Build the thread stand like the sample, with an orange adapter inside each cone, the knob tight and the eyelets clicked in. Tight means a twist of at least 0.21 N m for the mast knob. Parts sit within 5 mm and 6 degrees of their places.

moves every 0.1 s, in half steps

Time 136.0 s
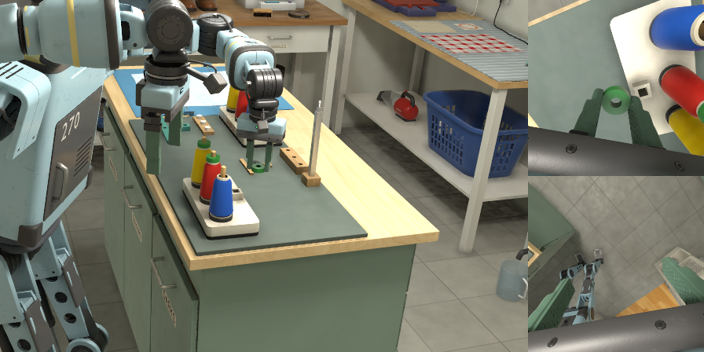C526 R467633536501600499482499402110e392589527 L510700679501600500402501522032e479638749

L447432448499486501500
L447432448500490500500
L447434448500492500500
L449440452500494500500
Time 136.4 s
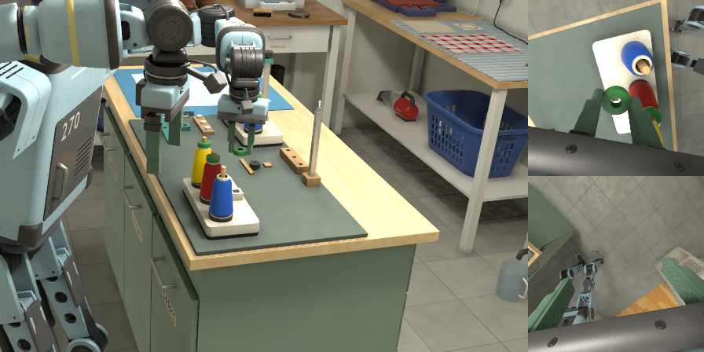C526 R467633536501600499482499402110e392589527 L498685668501600499401501513032e481631743

L453452456500494503500
L467474470
L483496483
L494504494e500494494
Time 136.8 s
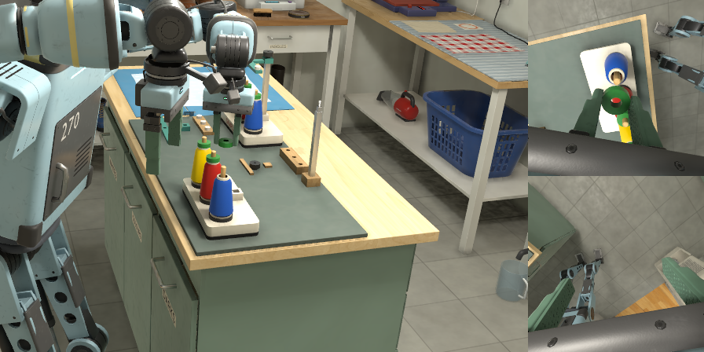C526 R467633536501600499482499402110e392589527 L491678662500600500401500511032e482628738

hold
L500500500499500499500
hold
hold
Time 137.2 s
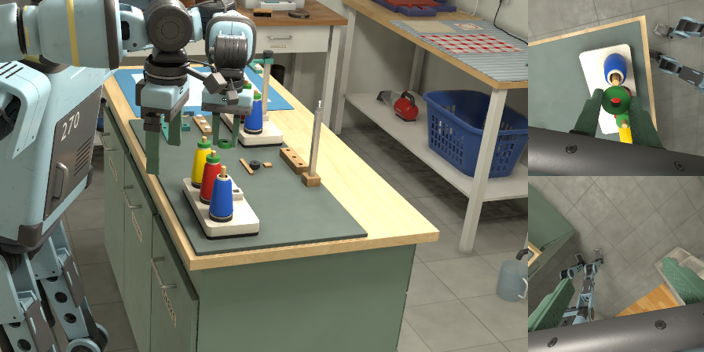C526 R467633536501600499482499402110e392589527 L490679661500600499401500511032e482627738

L500518500
L500536500
L501552501
L501556501501498499500
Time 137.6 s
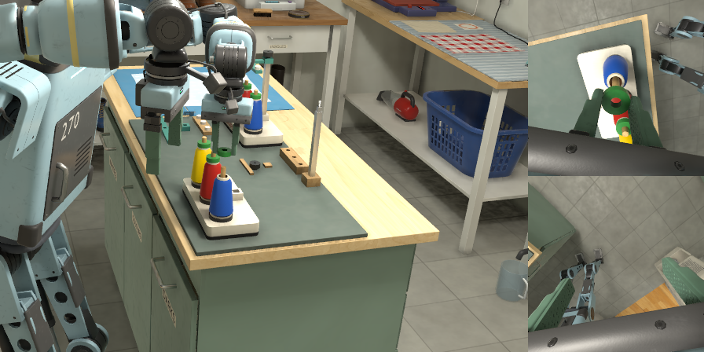C526 R467633536501600499482499402110e392589527 L490686661500600499401500511032e482630738

L499544501500486500500
L497530500500472500500
L500526500500466500500
L500530500500468500500
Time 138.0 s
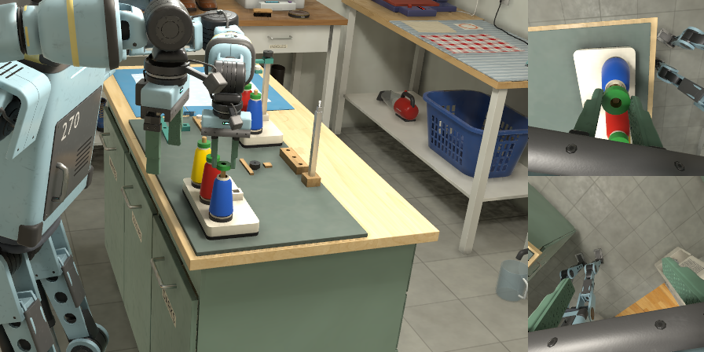C526 R467632536501600499482499402110e392589527 L490693661500600500400500497032e482634738

L500528500500480500500
L500520500
L500512500
L500504500
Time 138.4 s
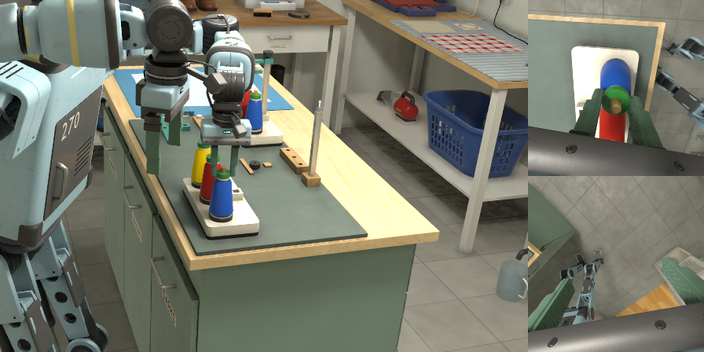C526 R467633536501600499482499402110e392589527 L490698661500600500401500485032e483637738

hold
hold
L500502500500500500516
hold
hold
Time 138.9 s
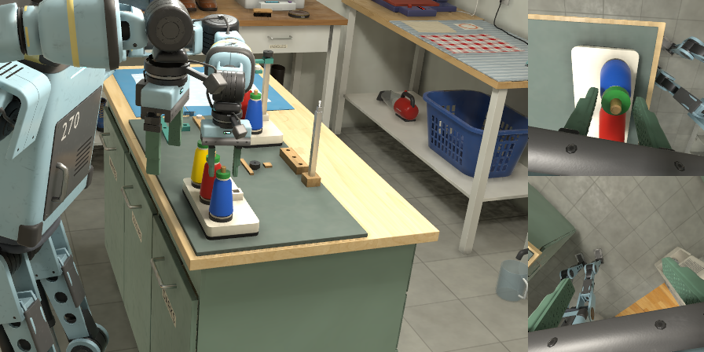C526 R467633536501600499482499402110e392589527 L490699661500600500401500484048e483637738

hold
hold
hold
L501478501
L506456506
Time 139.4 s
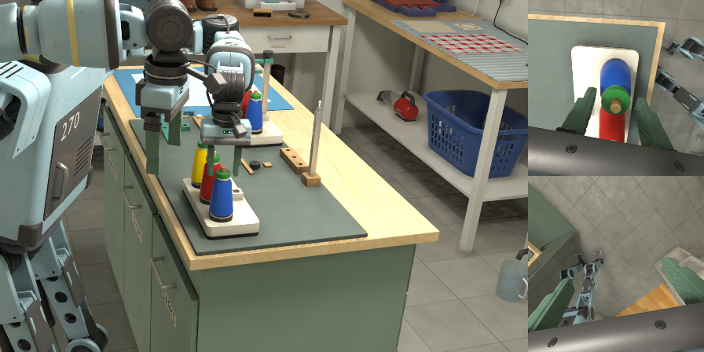C526 R467633536501600499482499402110e392589527 L490698661500600500401500485048e483636738

L521440527
L540436551500498500490e483464540
L556442569500496500500
L563454579501496501500
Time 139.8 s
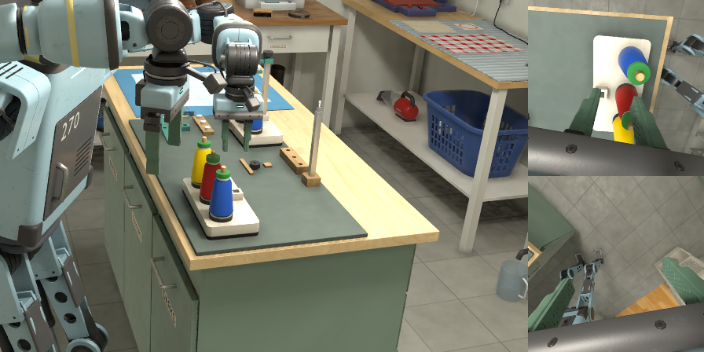C526 R467633536501600499482499402110e392589527 L498684671500600499401500483038e479630746

L566464582501496501500
L567468583500494500500
L568472584500492500500
L570474586500492500500
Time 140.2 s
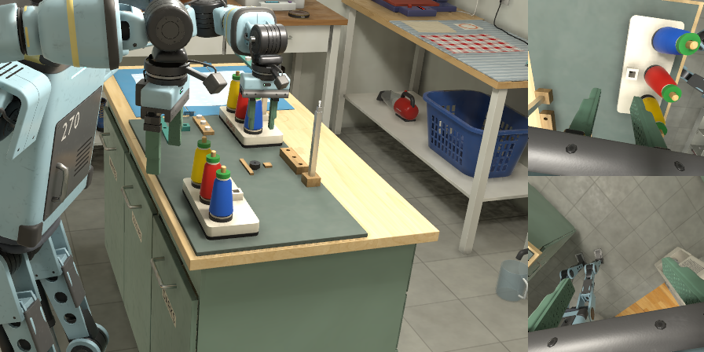C526 R467633536501600499482499402110e392589527 L513676689500600499402499479038e475629755

L570478586501492499500
L570480586501492499500
L570480586501494499500e493490507
L567480586500494500500e499490501
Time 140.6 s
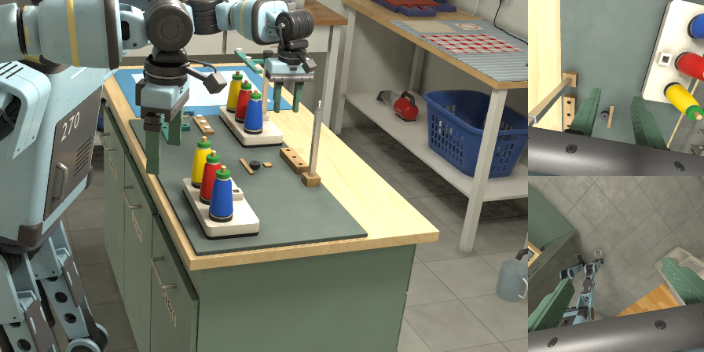C526 R467633536501600499482499402110e392589527 L529672707500600499404500474038e472628759

L567480586500494500500e504492493
L568486584503494500500e507494484
L567482580
L560488573501498499500
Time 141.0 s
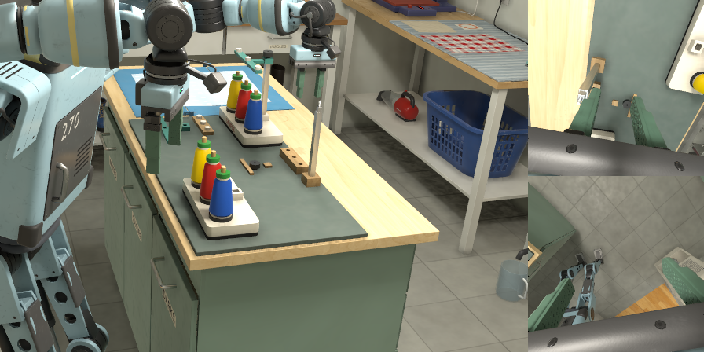C526 R467632536501600499482499402110e392589527 L543668725499600500405499470038e474626756

L544496552
L528502531501498499500
L513504513
hold
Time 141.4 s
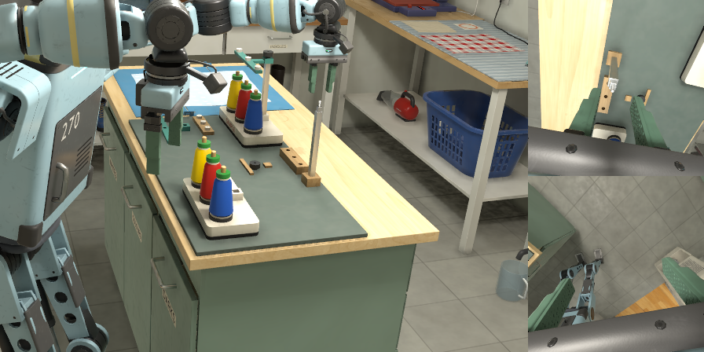C526 R467633536501600499482499402110e392589527 L550667733500600500405500469038e477626751

L500500500
hold
L501502501
L503516503500498500500
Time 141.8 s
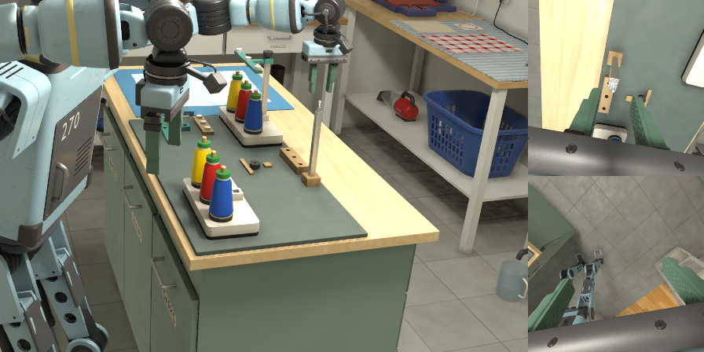C526 R467633536501600499482499402110e392589527 L551668734500600500405500469038e476626751

L506536503
L504556504500498500500
L501566501500498500500
L500570500
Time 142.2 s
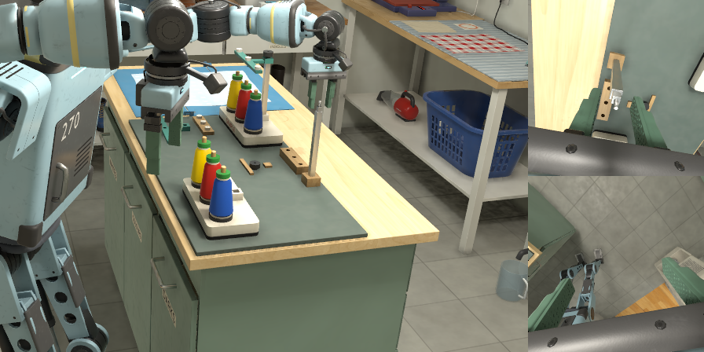C526 R467633536501600499482499402110e392589527 L551678734500600500406500467038e477631752

L500566500
L500548500
L500528500500500500462
L500514500
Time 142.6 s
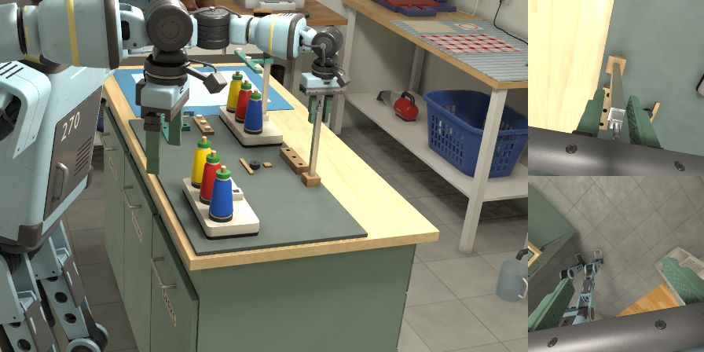C526 R467632536501600499482499402110e392589527 L551689734500600500406500467021e477636753

hold
L500502500
hold
hold
L500480500
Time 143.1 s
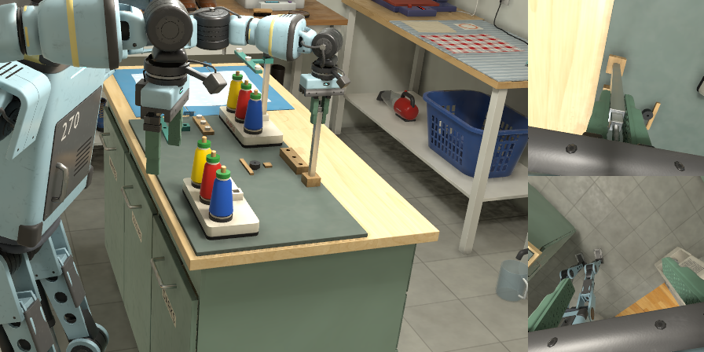C526 R467633536501600499482499402110e392589527 L551689734500600500406500467016e477636753

L500456500
L500432497
L494424494
L474436475
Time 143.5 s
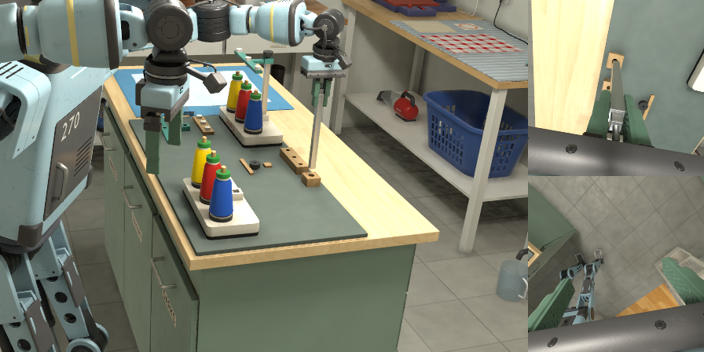C526 R467632536501600499482499402110e392589527 L550675733500600500406500467016e477631753

L452456455
L433474440
L423480430
L418484424500502500500e479488530
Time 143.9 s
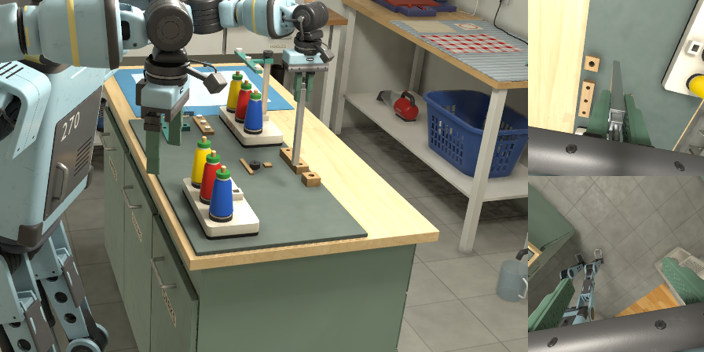C526 R467633536501600499482499402110e392589527 L537670722500600500406500467016e472628760

L416486423e483486520
L416490423499502501500e490492510
L418490424e494490503
L418496424
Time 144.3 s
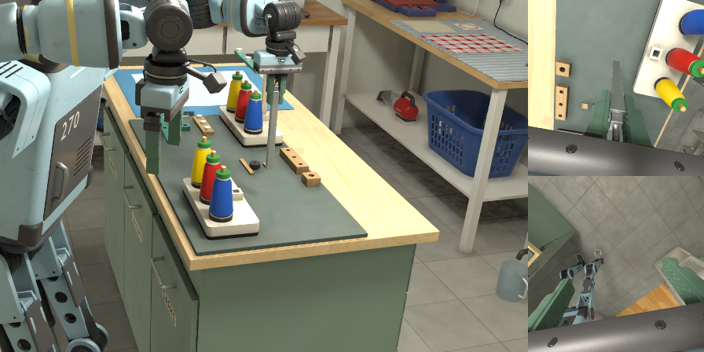C526 R467632536501600499482499402110e392589527 L519668706500600500405501469016e469626763

L419496423
L422498425500502500500
L429504433
L450510454
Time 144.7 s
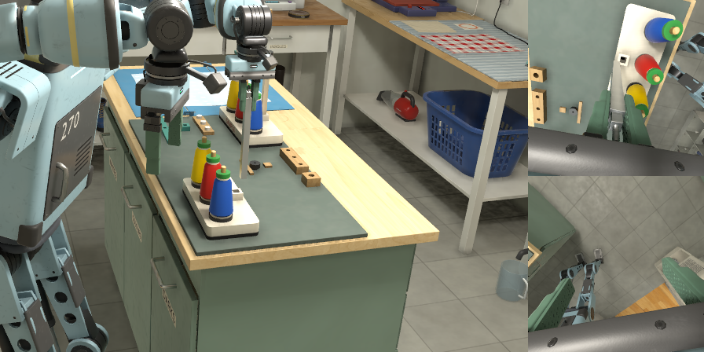C526 R467633536501600499482499402110e392589527 L501668689501600501405501470016e471624760

L473516476
L491512492499500501500
hold
L500500500
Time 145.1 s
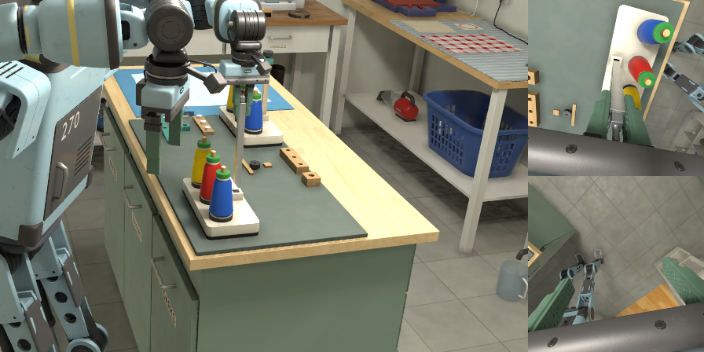C526 R467633536501600499482499402110e392589527 L499670688500600500405500469016e472625759

hold
L500502500
L500514500
L500528500
L501530501
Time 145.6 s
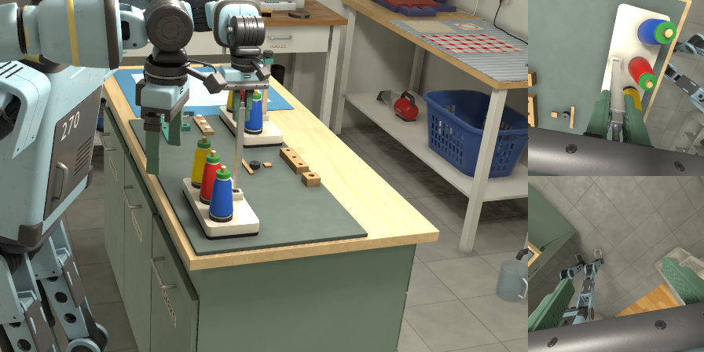C526 R467633536501600499482499402110e392589527 L499673687500600500405500469016e472626759

L501524501
L500526500
L500532500
L500552500e504516499
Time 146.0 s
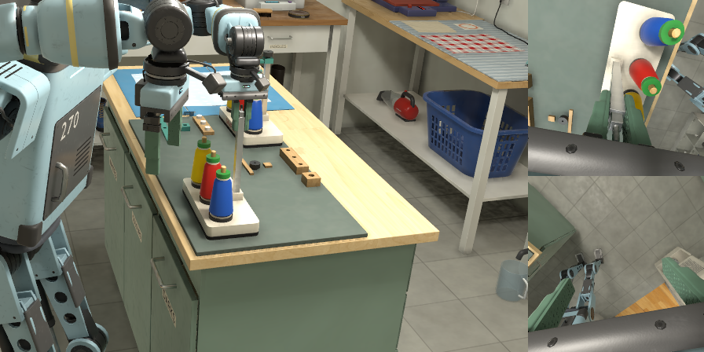C526 R467633536501600499482499402110e392589527 L499681687500600500405500469016e472629759

L500552500e501514501
L500538500
L500520500500500500500
hold
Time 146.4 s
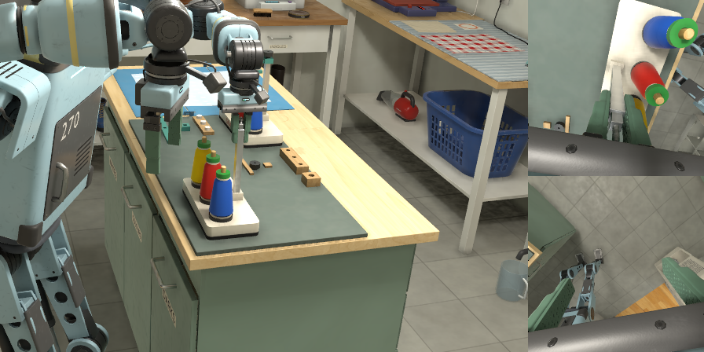C526 R467632536501600499482499402110e392589527 L499687687500600500405500469016e473632760

hold
hold
hold
L499506501500500500517
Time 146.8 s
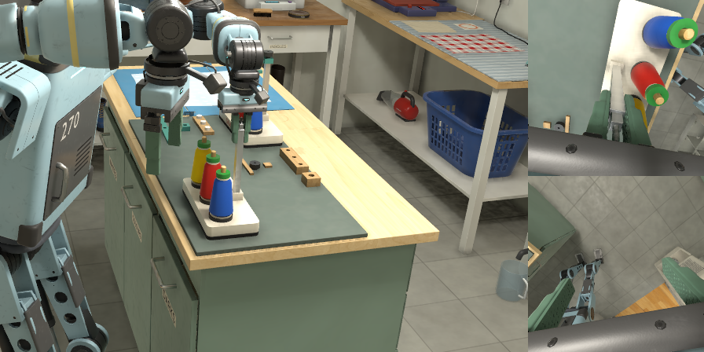C526 R467633536501600499482499402110e392589527 L499687687500600500405500469016e473632760

hold
hold
hold
hold
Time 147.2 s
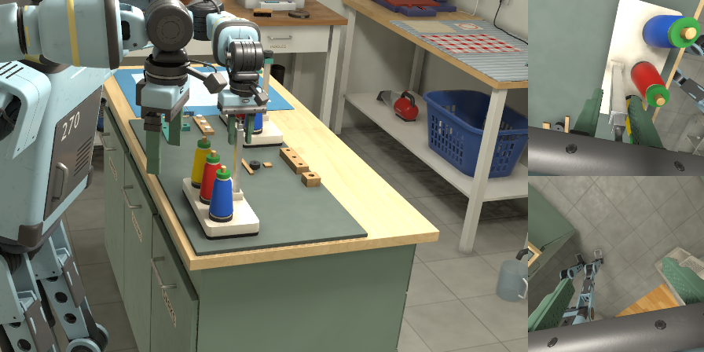C526 R467633536501600499482499402110e392589527 L499688688500600500405500469033e473632760

hold
hold
hold
hold
L500480500
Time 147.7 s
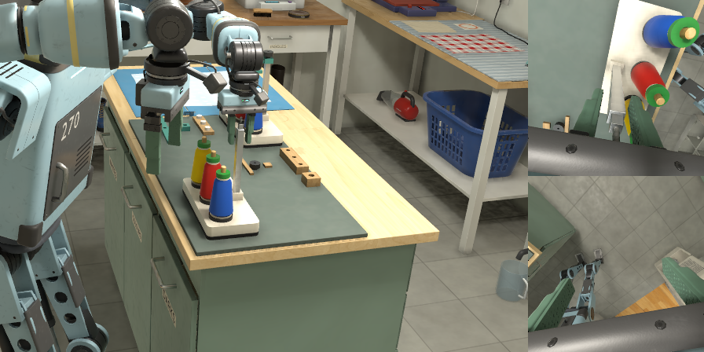C526 R467633536501600499482499402110e392589527 L499688688500600500405500469033e473632760

L500458500
L501434499
L500418500
L500418500
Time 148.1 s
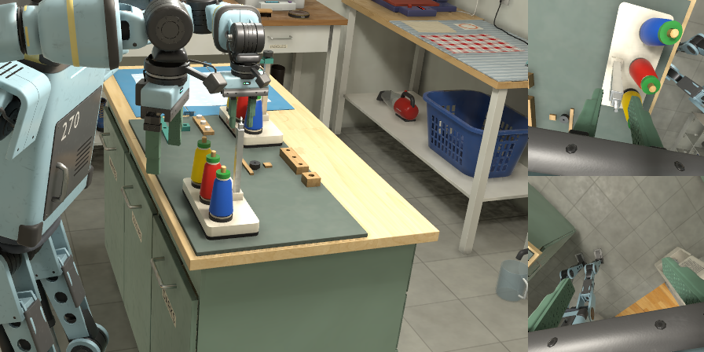C526 R467633536501600499482499402110e392589527 L499675688500600500405500469033e472627759

L500430500
L500452500
L500470500
hold
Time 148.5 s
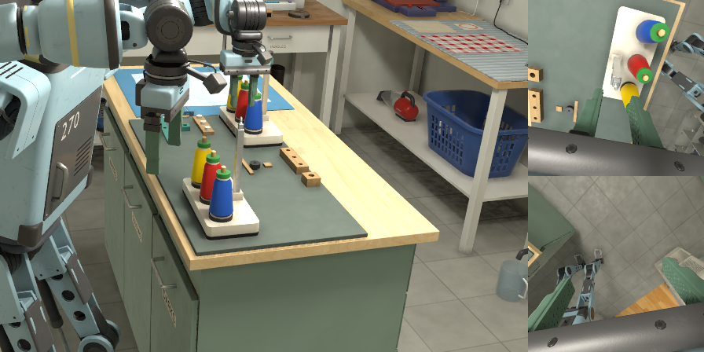C526 R467633536501600499482499402110e392589527 L499664688500600500405500469033e472622758

L500496500
hold
hold
B497502503
B489508513
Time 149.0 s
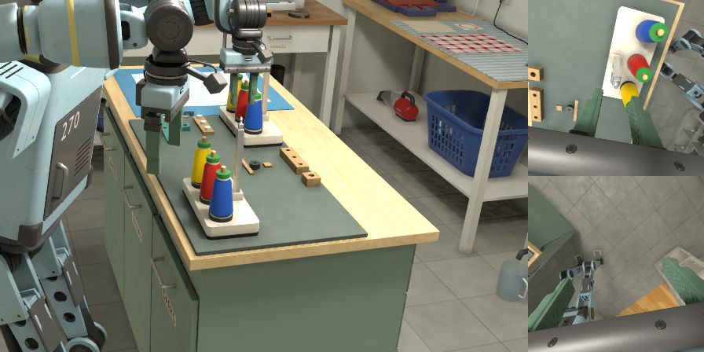C526 R468633536501600499482499402110e392589527 L499663688500600500405500469033e471622759

B478516526
B467522538
B460527546
B458529549
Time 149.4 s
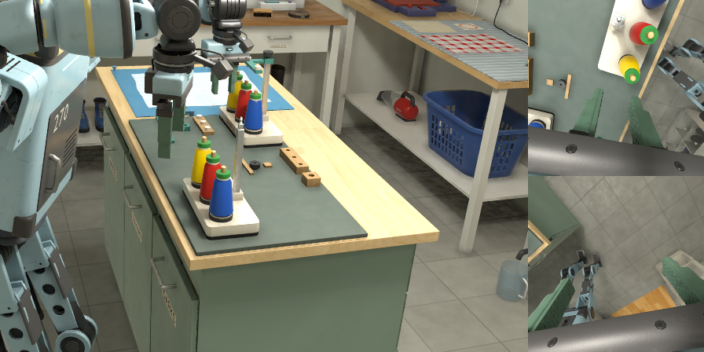C526 R468633556501600499492499400110e394589539 L483663710500600500409500459033e449622777

B460527547
B465523541
B474518531
B485510517
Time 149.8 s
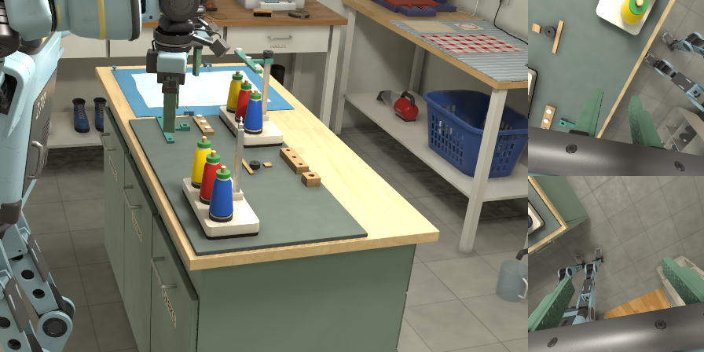C526 R466632578501600499504499400110e395589554 L463663733500600500414500449033e419622797

hold
hold
hold
hold
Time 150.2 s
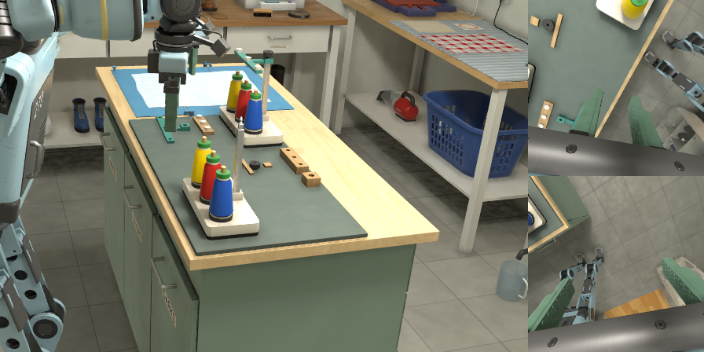C526 R467633580500600499506499400110e395589554 L461663735500600500415500448033e417622798

hold
hold
hold
hold
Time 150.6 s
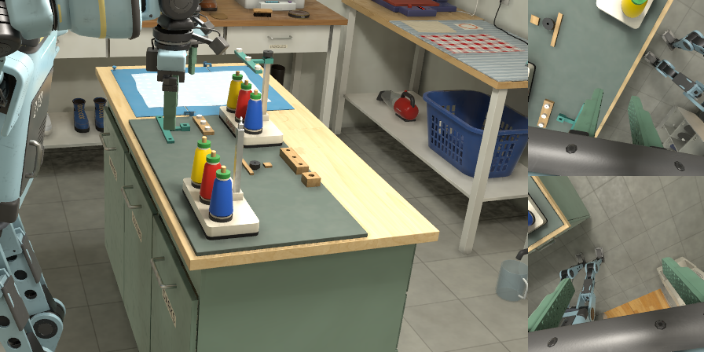C526 R466632581501600499506499400110e395589554 L460663736500600500415500448033e417622798

hold
hold
L494504517
L492514537500502500500
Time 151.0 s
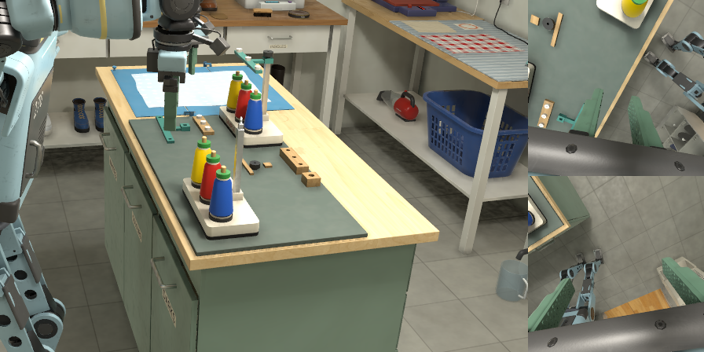C526 R466633581501600499506499400110e395589554 L460663737500600500415500448033e416623799

L486536559500504500500
L482554575500504500509
L479564584500506500500
L481566582500508500500
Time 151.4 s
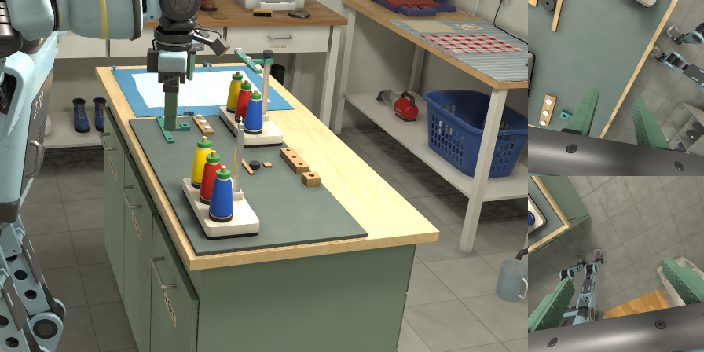C526 R466633581501600499506499400110e395589554 L457674752500600500413500451042e406630809

L479568581500510500500
L481570579500510500500
L481570579500512500500
L481570579500512500500
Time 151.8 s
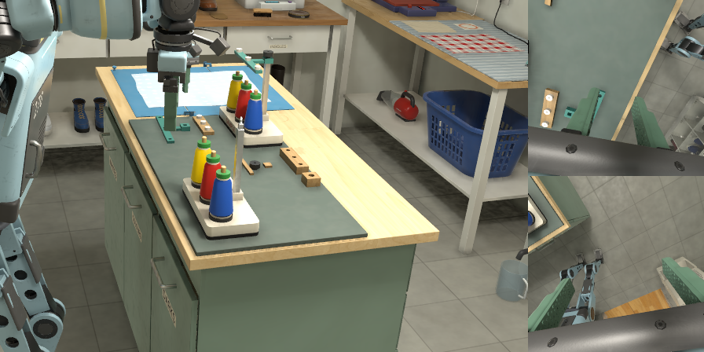C526 R466633581501600499506499400110e395589554 L453689769500600500409500458042e392637817

L481570579500512500500
L481570579500512500500
L481570576500512500500
L481570576500512500500
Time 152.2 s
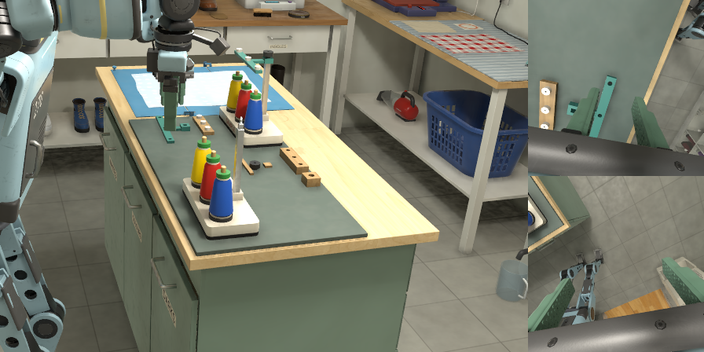C526 R466633581501600499506499400110e395589554 L449704786500600499406500466042e380642821

L482570578500510500500
L481570576500508500500
L483568571501506499500
L486562562501504499500
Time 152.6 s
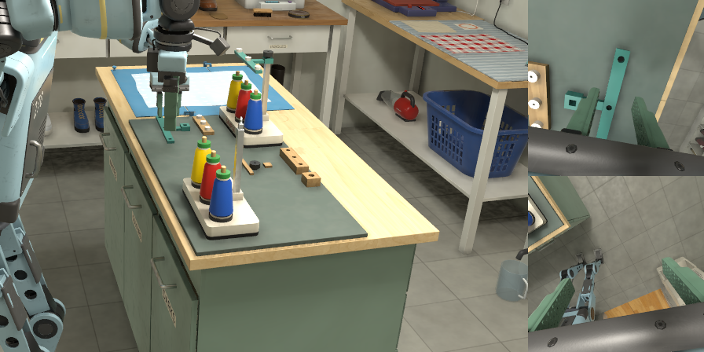C526 R466633581501600499506499400110e395589554 L445720803500600499404500472042e374644822

L489546542
L493528524
L497514511
L500504503500502500500
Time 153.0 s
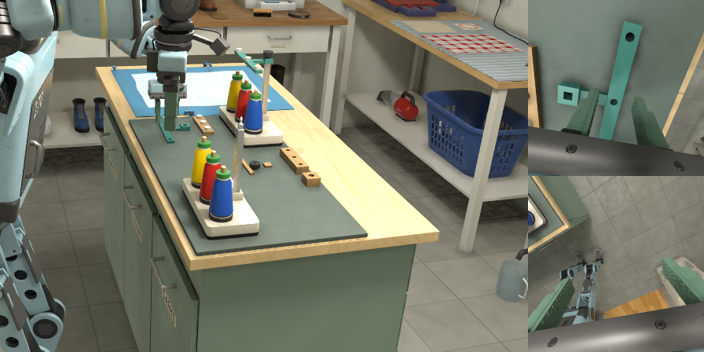C526 R466633581501600499506499400110e395589554 L444727809500600500404500473042e372645822

hold
hold
hold
hold
L500518497500498500500
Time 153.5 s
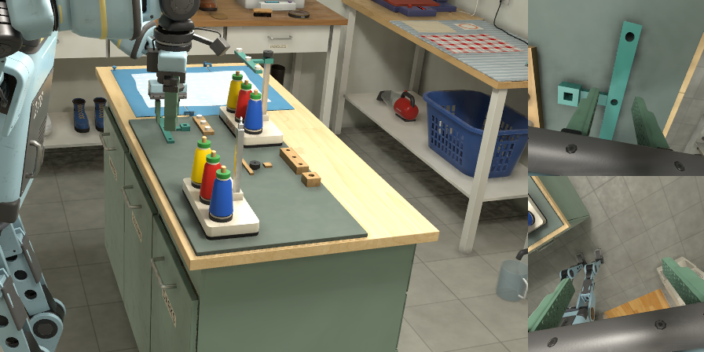C526 R466633581501600499506499400110e395589554 L444727809500600499404500474042e373645822

L499536496500496500500e513498499
L497538497e517502497
L500526500500498500460
L499518499500500500460
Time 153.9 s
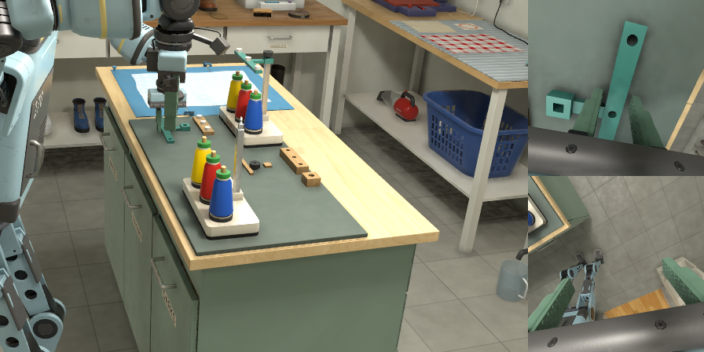C526 R466632581501600499506499400110e394589554 L444734809500600499404500472026e375646822

L500510500500500500466
L500502500
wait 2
L501488496
L506470486
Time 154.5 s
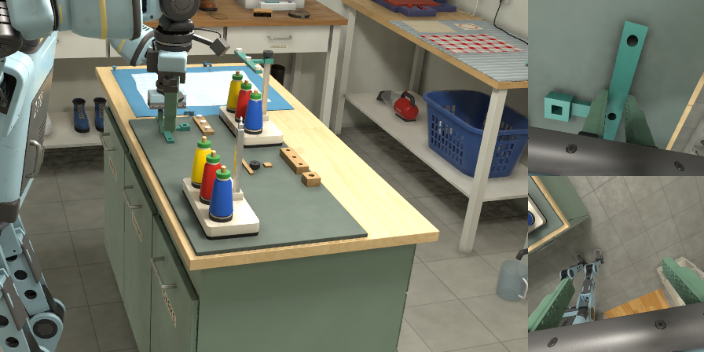C526 R466633581501600499506499400110e395589554 L444734808500600499404500472021e375646822

L515452459
L522444432
L528442418
L531442412
